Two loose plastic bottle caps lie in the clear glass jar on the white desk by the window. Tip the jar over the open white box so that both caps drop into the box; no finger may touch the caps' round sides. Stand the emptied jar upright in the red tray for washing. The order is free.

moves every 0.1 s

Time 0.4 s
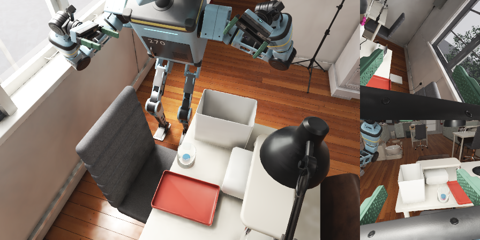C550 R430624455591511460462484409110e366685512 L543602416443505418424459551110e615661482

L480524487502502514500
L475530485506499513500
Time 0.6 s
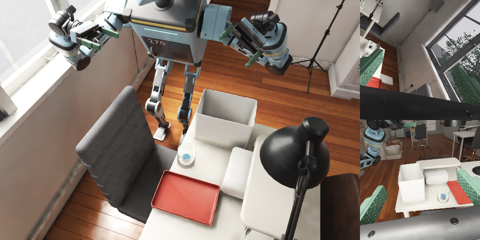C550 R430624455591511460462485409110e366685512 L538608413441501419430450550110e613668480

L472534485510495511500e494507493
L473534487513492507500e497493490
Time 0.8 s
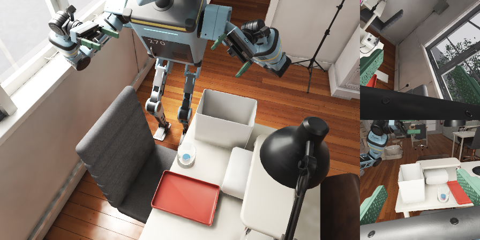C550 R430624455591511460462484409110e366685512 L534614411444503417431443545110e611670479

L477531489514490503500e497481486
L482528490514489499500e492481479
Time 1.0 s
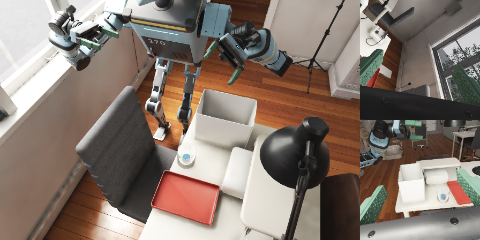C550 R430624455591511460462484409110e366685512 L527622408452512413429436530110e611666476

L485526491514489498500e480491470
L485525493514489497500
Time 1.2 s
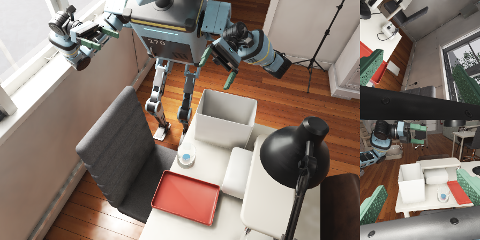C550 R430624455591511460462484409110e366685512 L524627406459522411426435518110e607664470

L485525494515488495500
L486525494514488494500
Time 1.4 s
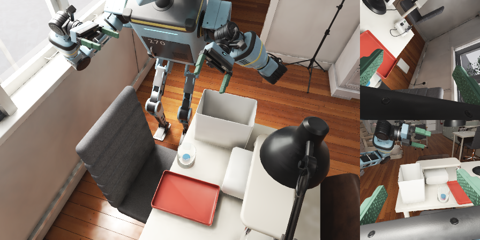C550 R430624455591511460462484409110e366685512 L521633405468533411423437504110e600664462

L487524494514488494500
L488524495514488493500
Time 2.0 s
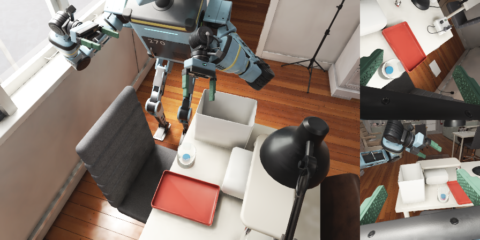C550 R430624455591511460462484409110e366685512 L514647402496558419418451469110e580658447

L491521497510489492500e484474489
L491522497510489492500e487466491
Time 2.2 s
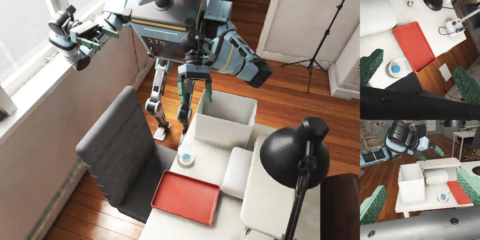C550 R430624455591511460462484409110e366685512 L512652401510565425419461456110e576653444

L492525497510488492500e484463492
L491527496510488491500e478465492
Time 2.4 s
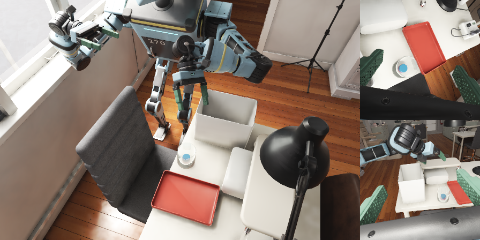C550 R430624455591511460462484409110e366685512 L510657400518569430421468448110e573645442

L490528495510487490500e474470492
L490531495509487489500e468477492
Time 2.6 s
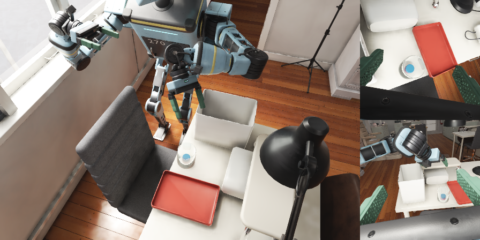C550 R430624455591511460462484409110e366685512 L508663399530572437424478439110e567639441

L490534494508487488500e464486492
L490539493506488488500e461491493
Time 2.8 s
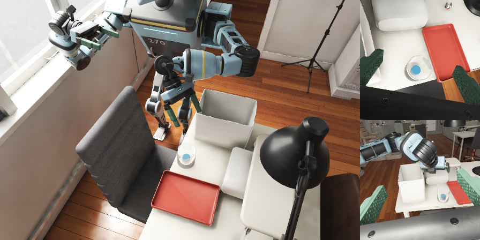C550 R430624455591511460462485409110e366685513 L505672397545572447431491428110e559635439

L490542491503489488500e457494494
L491539490500491489500e459494496
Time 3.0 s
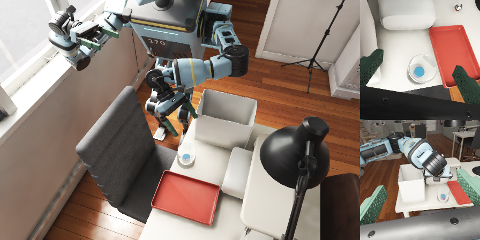C550 R430624455591511460462484409110e366685512 L503681395556568452436498423110e550634438

L493536490498494491500e463498498
L495530491497496493500e470502500
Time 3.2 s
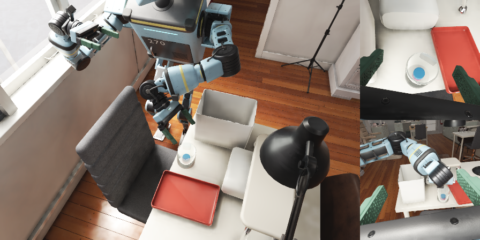C550 R430624455591511460462484409110e366685512 L502689393562563453440501420110e541633438

L496525493496498495500e477506500
L497516495497499497500e486507500
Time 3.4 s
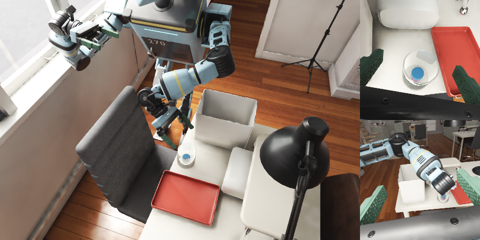C550 R430624455591511460462485409110e366685512 L501694392565559453441500419110e536634438

L499507497e495504500
hold
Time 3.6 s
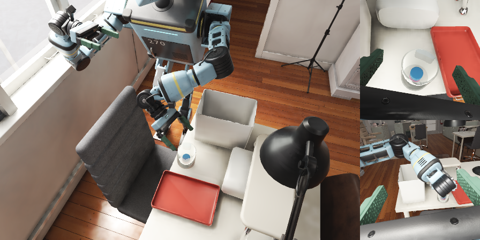C550 R430623455591511460462484409110e366685512 L501694391566559453441500419110e534636438

hold
L500501501
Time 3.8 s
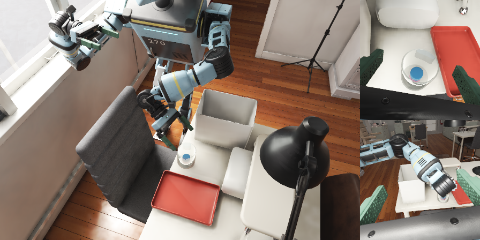C550 R430624455591511460462484409110e366685512 L501694391565559453441500419110e534635438

L501503497499499499500
L504509491498496498500
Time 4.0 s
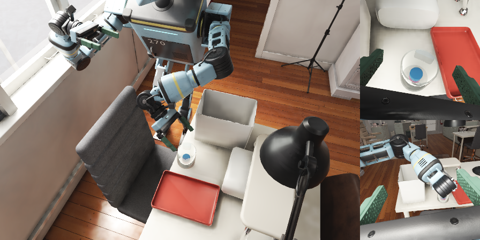C550 R430624455591511460462484409110e366685512 L501695390567558453442500418110e534636438

L507517489498496497500
L509525490499497498500
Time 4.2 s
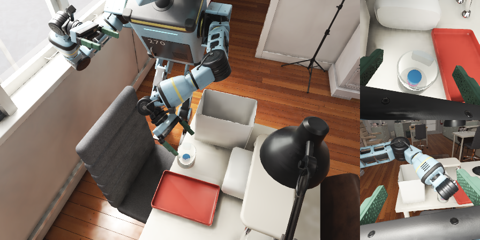C550 R430624455591511460462485409110e366685512 L503700388569556454445500417110e532639438

L510529492
L510528493
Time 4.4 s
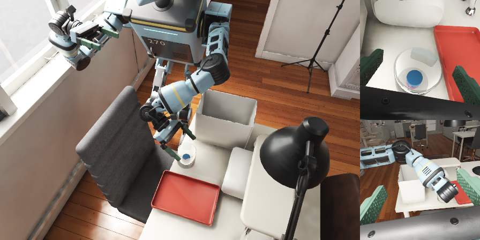C550 R430624455591511460462484409110e366685512 L505706386570556455446500416110e532643437

L509525494
L507522496
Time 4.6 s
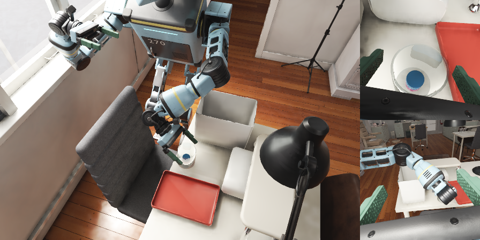C550 R430624455591511460462484409110e366685512 L507711385570556455446500416110e532647437

L506518496e498509500
L506515497e498506500
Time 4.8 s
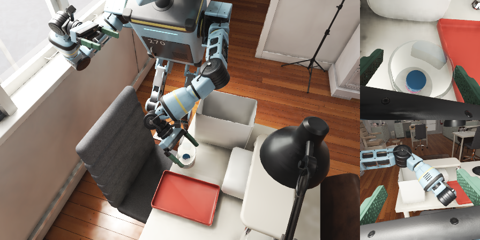C550 R430624455591511460462484409110e366685512 L508715384570556455446500416110e532649437

L504510498
hold
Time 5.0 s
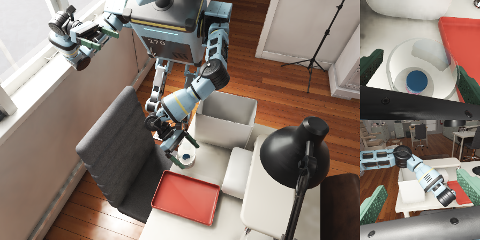C550 R430624455591511460462484409110e366685512 L509717383570556455446500416110e532650437

L500501500
L499500500500500500460
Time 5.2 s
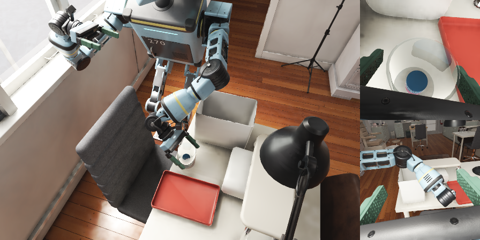C550 R430624455591511460462484409110e366685512 L509717383570556455446500416110e532650437

L500500500500500500460
L500500500500500500460
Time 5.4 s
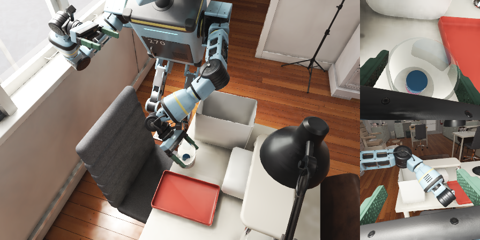C550 R430624455591511460462484409110e366685512 L509717383570556455446500416087e532650437

L500500500500500500460
L500500500500500500460
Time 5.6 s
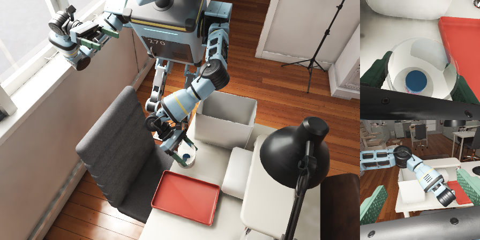C550 R430624455591511460462484409110e366685512 L509717383570556455446500416079e532650437

L500500500500500500490
L500500500500500500490
L500500500500500500490
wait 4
L500490500
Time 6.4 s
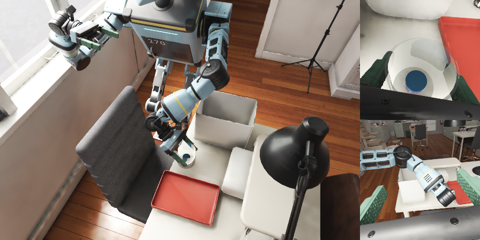C550 R430624455591511460462484409110e366685512 L509717383570556455446500416079e532650437

L501478501
L503466501
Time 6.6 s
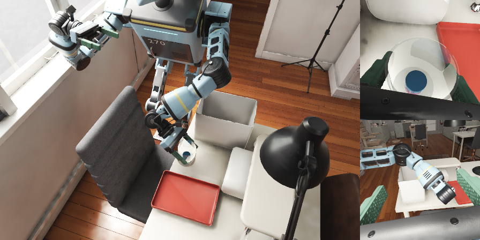C550 R430624455591511460462485409110e366685512 L509711384570556455445500416079e533647437

L505460502
L507454504500500502500
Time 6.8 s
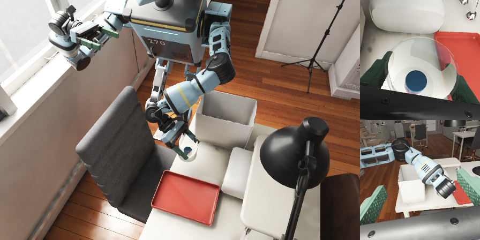C550 R430624455591511460462484409110e366685512 L511702384569556455445500416079e536642437

L509451507501500505500e526466502
L512451510503499509500e532465505
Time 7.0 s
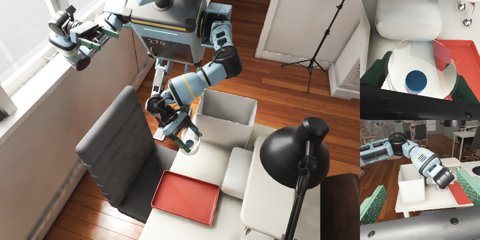C550 R430624455591511460462485409110e366685512 L512694385567558455445498417079e542635437

L512453513504499513500e536463509
L512459514504499516500e537465512
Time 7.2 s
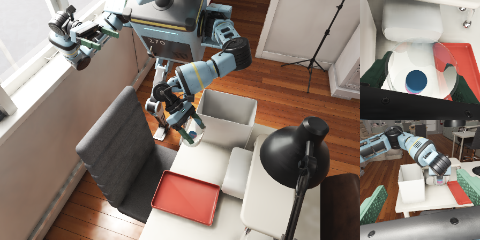C550 R430623455591510460462484409110e366685513 L515683388562566457446496416079e550627439

L512465516505499517500e540474514
L511470516505499518500
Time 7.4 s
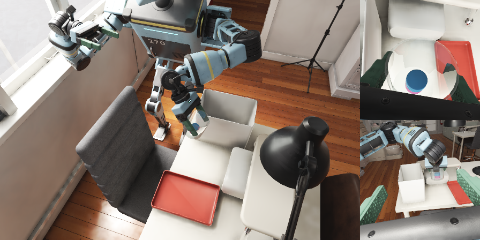C550 R430624455591511460462484409110e366685512 L517675392553574459447492416079e559621442

L511476516505499518500
L510481516505499516500
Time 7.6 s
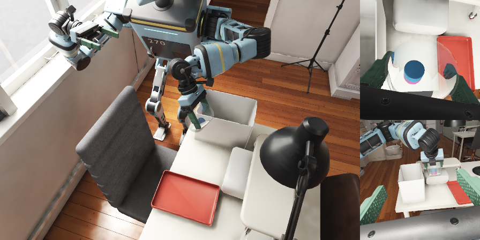C550 R430624455591511460462484409110e366685512 L520669396540584463449487415079e568619445

L509484515504500514500
L508489513503500512500
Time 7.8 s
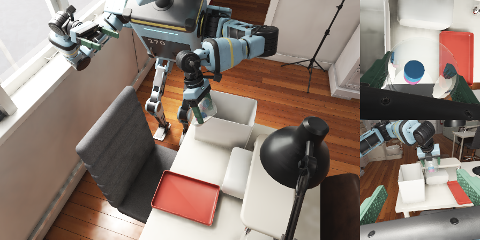C550 R430624455591511460462484409110e366685512 L522667398533588465450485415079e574619448

L507492510503500510500
L504496506502499506500
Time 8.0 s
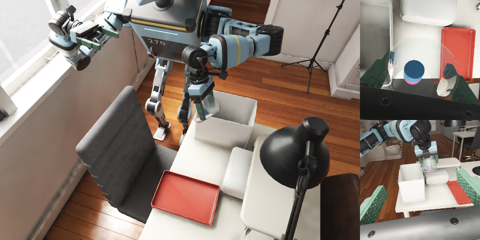C550 R430624455591511460462484409110e366685512 L523665401526591467451483414079e579620450

hold
hold
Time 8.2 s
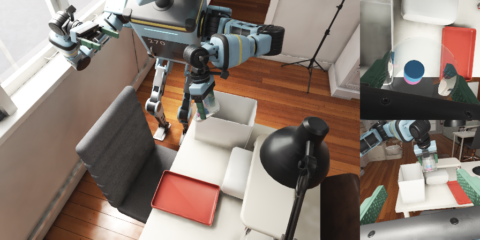C550 R430624455591511460462484409110e366685512 L524664401525591468452482414079e580620450

hold
L504498505501500505500
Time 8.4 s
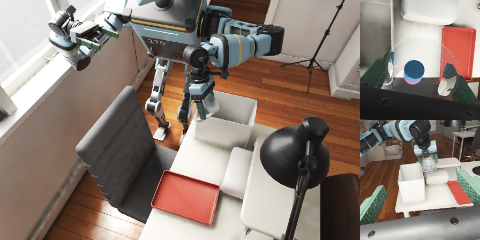C550 R430624455591511460462485409110e366685512 L524664401524591468452483414079e580620450

L508497512503500510500
L512496518503499514500
